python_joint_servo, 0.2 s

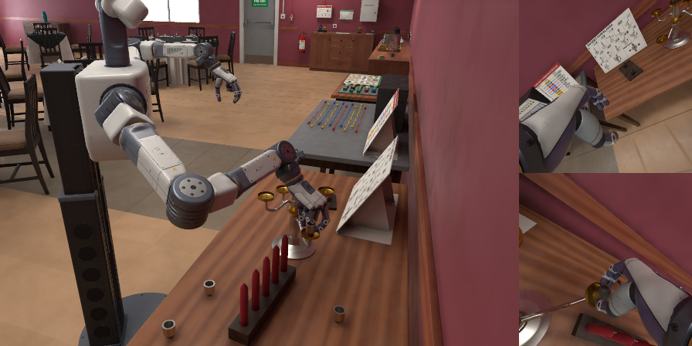R joints 47 54 -53 104 30 -90 81, 575 -358 178, 0 -1 -100, 74 -67 1, 28, tips 15 24 124, 23 68 125, 6 67 124, -10 42 56, -22 42 51. L joints 39 104 -32 120 106 -54 -4, 430 400 373, 0 0 -100, -91 42 0, 55, tips 15 -12 125, 24 -82 125, 6 -82 126, -10 -40 66, -21 -39 59. Torso joints 720. Base. Camera 222 -1291 769, 19 90 -40, 98 -20 2
right.servo_j([0.813, 0.946, -0.929, 1.811, 0.519, -1.563, 1.417])
right.gripper.move(0.028)
right.move_thumb(0.015, 0.024, 0.124)
right.move_index(0.023, 0.068, 0.125)
right.move_middle(0.006, 0.067, 0.124)
right.move_ring(-0.010, 0.042, 0.056)
right.move_little(-0.022, 0.042, 0.051)
left.servo_j([0.682, 1.821, -0.566, 2.092, 1.849, -0.943, -0.076])
left.gripper.move(0.055)
left.move_thumb(0.015, -0.012, 0.125)
left.move_index(0.024, -0.082, 0.125)
left.move_middle(0.006, -0.082, 0.126)
left.move_ring(-0.010, -0.040, 0.066)
left.move_little(-0.021, -0.039, 0.059)
torso.move(0.720)
base.move(0.000, 0.000, 0.000)

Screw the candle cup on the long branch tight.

right.servo_j([0.793, 1.096, -0.946, 1.831, 0.708, -1.169, 0.986])
right.gripper.move(0.032)
right.move_thumb(0.014, 0.023, 0.124)
right.move_index(0.023, 0.069, 0.125)
right.move_middle(0.006, 0.069, 0.124)
left.servo_j([0.682, 1.820, -0.567, 2.092, 1.847, -0.942, -0.076])
left.move_little(-0.022, -0.039, 0.059)
